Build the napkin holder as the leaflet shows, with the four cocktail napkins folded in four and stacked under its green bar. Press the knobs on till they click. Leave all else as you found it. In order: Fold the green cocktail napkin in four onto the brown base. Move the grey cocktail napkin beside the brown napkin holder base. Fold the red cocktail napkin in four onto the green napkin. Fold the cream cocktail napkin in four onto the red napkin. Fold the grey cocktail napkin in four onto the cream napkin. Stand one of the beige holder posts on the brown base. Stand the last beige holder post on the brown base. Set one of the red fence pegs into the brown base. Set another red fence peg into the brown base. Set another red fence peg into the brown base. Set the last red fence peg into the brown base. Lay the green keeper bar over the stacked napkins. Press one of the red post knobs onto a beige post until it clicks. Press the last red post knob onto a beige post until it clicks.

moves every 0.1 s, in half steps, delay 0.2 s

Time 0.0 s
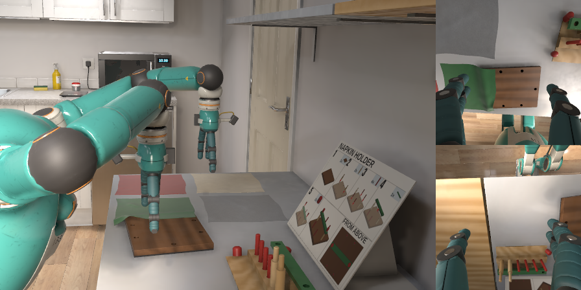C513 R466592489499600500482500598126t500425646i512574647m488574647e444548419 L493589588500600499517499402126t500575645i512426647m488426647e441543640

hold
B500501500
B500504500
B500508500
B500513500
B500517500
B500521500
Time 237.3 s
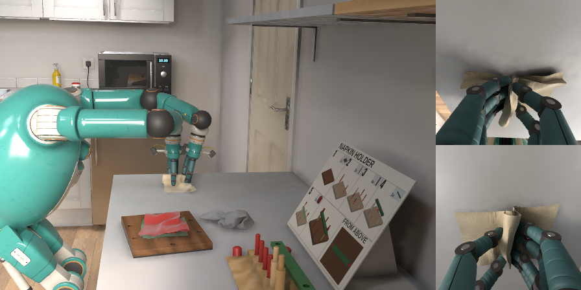C513 R460638696500600500488500599011t500486645i512514646m488514647e455571622 L473636698478597497513500401000t500514645i512497647m488496647e434570752

Rt500505500i500496500m500495500
Rt500505500i500495500m500494500
Rt500506500i500495500m500494500
Rt500501499i500494499m500493499
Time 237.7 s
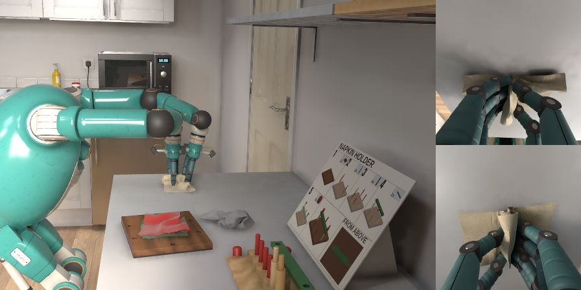C513 R460638696500600500488500599003t500490646i512511647m488510647e455571622 L473636698478597497513500401000t500514645i512497647m488496647e434570752

Ri500493499m500492499
Ri500492499m500496499
Ri500493499
Ri500498499m500496499
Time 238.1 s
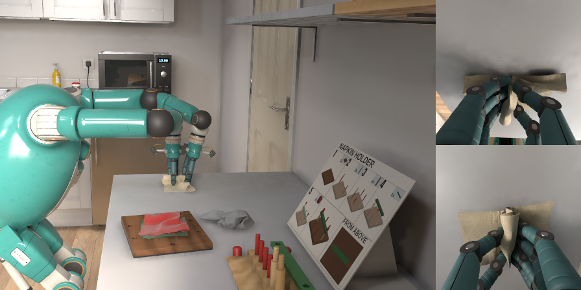C513 R460638697501600501488499599001t500489647i512507648m488506648e455571622 L473636698477597497513500401000t500514645i512497647m488496647e434570752

Rt500510496i500494497m500491496
Rt500516493i500489495m500486494
Rt500520490i500486493m500483492
hold
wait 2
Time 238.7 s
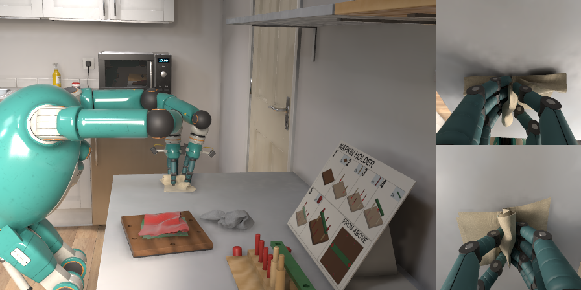C513 R460638696501600501488499599000t500489646i512505647m488506648e455571622 L473636698478597497513500401000t500514645i512497647m488496647e434570752

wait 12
Lt500487494i500510494m500509495
Lt500497498i500497498m500497499
Lt500508500i500483500m500484500
Lt500513501i500479500m500480500
Lt500514501m500482500
Lt500507500m500491500
Lt500502500
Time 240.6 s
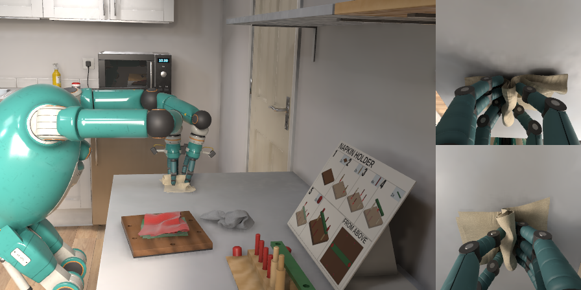C513 R460638696501600501488500599000t500489646i512505647m488506648e455571622 L473636698478597497513500401024t500522645i512481647m488480646e434570752

Li500499500
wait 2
L502500499
hold
L502498499
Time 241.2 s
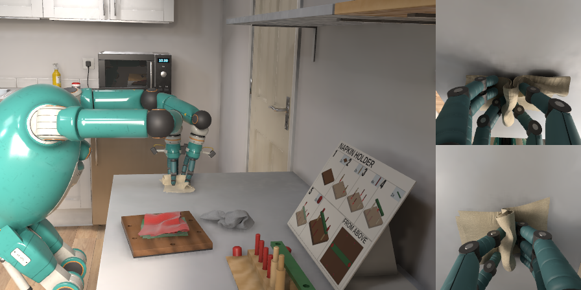C513 R460638696501600500488500599000t500489646i512505647m488506648e455571622 L473636698477597497513500401034t500526645i512475646m488475646e434570752

L504498501
L507498502
L509498502
L511494501
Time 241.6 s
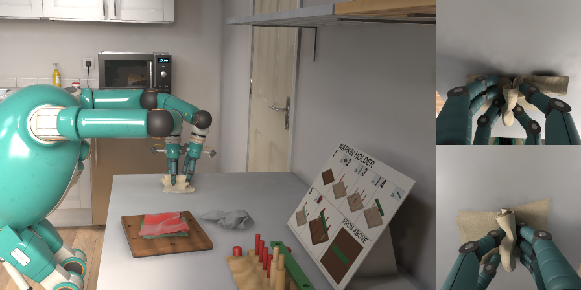C513 R460638696501600500488500599000t500489646i512505647m488506648e455571622 L473636699477597497513500401034t500526645i512475646m488475646e434570751

L513490502
L511492503
hold
hold
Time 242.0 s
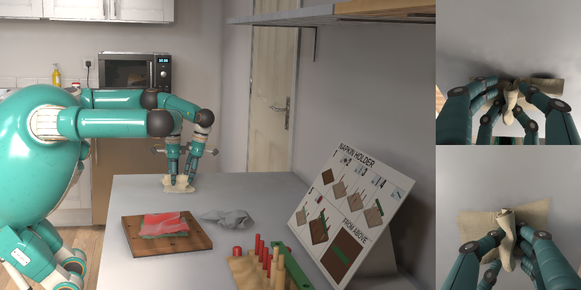C513 R460638696501600500488500599000t500489646i512505647m488506648e455571622 L476634699477597497513500401034t500526645i512475646m488475646e434570750

hold
R500502500 L509490502
R500498500 L518480503
R500494500 L518476505
R500490500 L517476509499500498500
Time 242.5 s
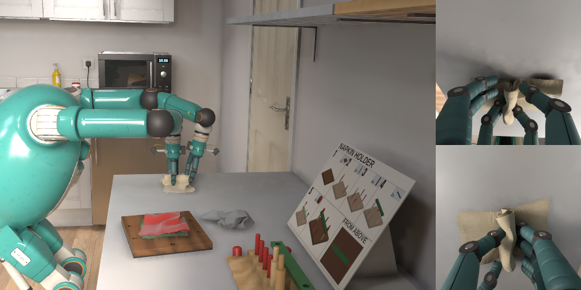C513 R460638696501600500488500599000t500489646i512505647m488506648e455571622 L477634699477597497513500401034t500526645i512475646m488475646e434569749

R500484500 L516476512501492496500
R500478500 L515476516503484491500
R500474500 L514474519505480490500
R500474500 L512474519503480491500
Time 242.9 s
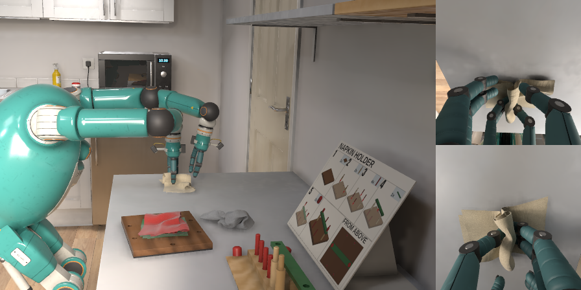C513 R460636696500600500488500599000t500490646i512505647m488506648e455570622 L481628701479598497515500401034t500526645i512475646m488475646e434567747

R500472500 L511476522503480491500
R500472500 L509478524505480488500
R500470500 L505478525503478491500
R500468500e498478501 L502478527503478491500
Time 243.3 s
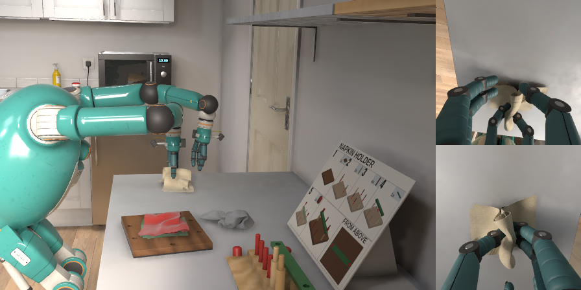C513 R460630696500600500488500599000t500490646i512504647m488506648e455567621 L483623705487599497529501404034t500526645i512475646m488475646e433562752

R501466502e497474505 L500480529503478491500
R500466500 L498482530503478491500
R500464500 L496480530502476491500
R499466498 L495484531502476493500
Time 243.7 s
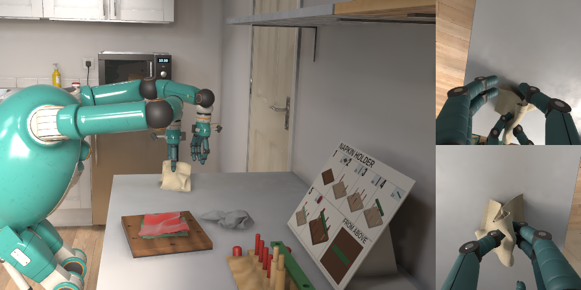C513 R460624696500600500488500599000t500490646i512504647m488506648e454563621 L484618711494600499545501411034t500526645i512475646m488475646e431558759

R501464496 L496486528503478495500
R498464494 L493490527502478499500
R498462492 L493492525500476500500
R498462494 L493492527500476500500
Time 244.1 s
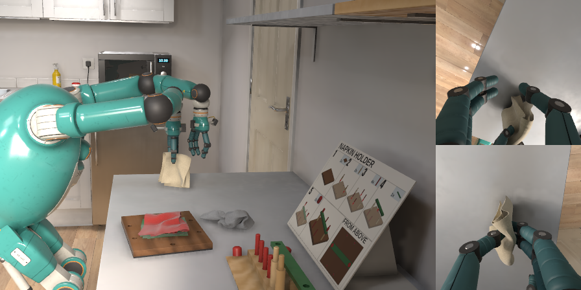C513 R460615696500600500488500599000t500490646i512504646m488506648e454558620 L483614718500600500561500421034t500526645i512475646m488475646e428554768

R500462492 L491492526500478500500
R500464492 L490492524500480500500
R498478494 L494496514500486500500
R499492498
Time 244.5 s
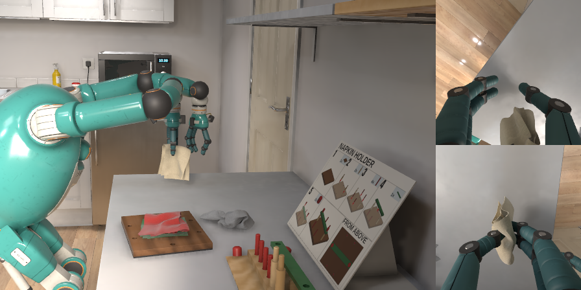C513 R459606694500600500488500599000t500490646i512504646m488506648e453554619 L482613724500600500574500433034t500526645i512475646m488475646e425553773

hold
hold
hold
hold
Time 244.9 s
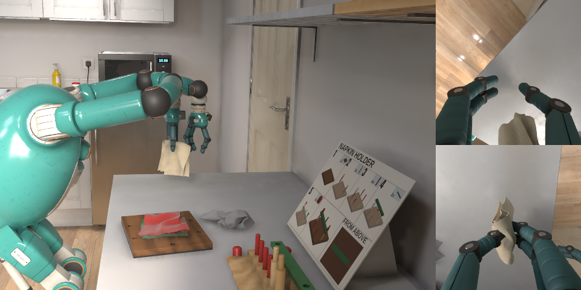C513 R459604693500600500488500599000t500490646i512504646m488506648e453553619 L481612725500600500577500436034t500526645i512475646m488475646e425553773

hold
R498490473500498500500
R497478447500496500500e490484451
R495472433500496500500 Le499494498
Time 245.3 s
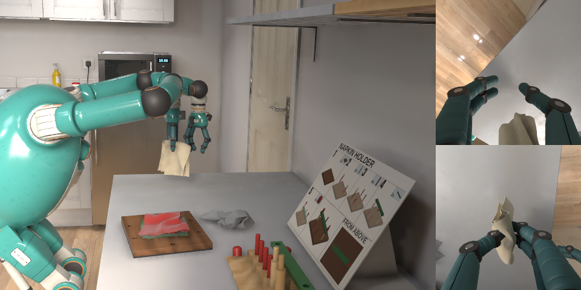C513 R459604693500600500487500599000t500490646i512504646m488506648e452553617 L481612725500600500577500436034t500526645i512475646m488475646e425553773

R495474433498496501500 L500498500
R496476430498494501500
R499480425
R503482418500496500500
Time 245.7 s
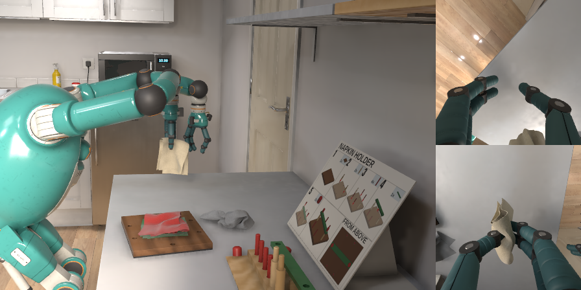C513 R458599679500600500484500599000t500490646i512504646m488506648e449550603 L481612725500600500577500436034t500526645i512475646m488475646e425552773

R504488407501496502500
R506492402500496500500
R507496398498496501500e448498417
R507496396498496501500
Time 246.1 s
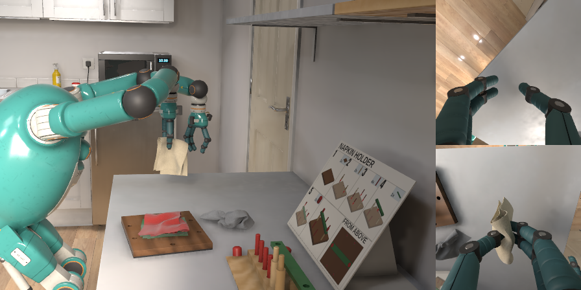C513 R458596663500600501481499598000t500490646i512504646m488506648e443550590 L481612725500600500577500436034t500526645i512475646m488475646e425552773

R507496396498496501500
R509496395498496501500
R509496395498496501500
R507496396500496500500
